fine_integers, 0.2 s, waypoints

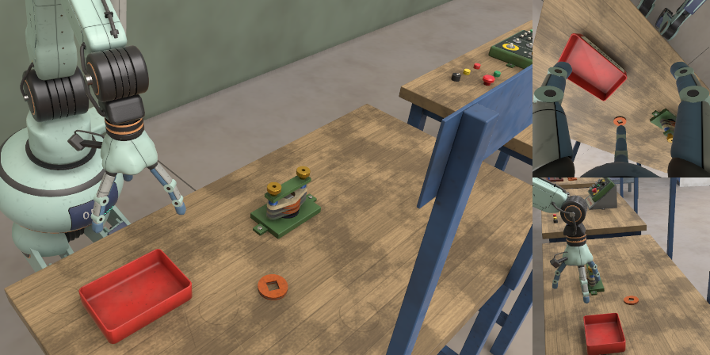R 377 -120 171, 0 0 -100, 0 100 0, 142, tips 0 -82 147, 71 41 147, -71 41 147. Base. Camera 983 -549 791, -47 63 -61, 78 62 5
37671,-12040,17065,-1,31415,-2,14210,0,-8181,14669,7071,4075,14675,-7071,4075,14675,0,0,0

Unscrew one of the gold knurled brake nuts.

37671,-12081,17071,1,31413,-6,14210,0,-8180,14669,7071,4075,14675,-7070,4075,14675,343,3094,0
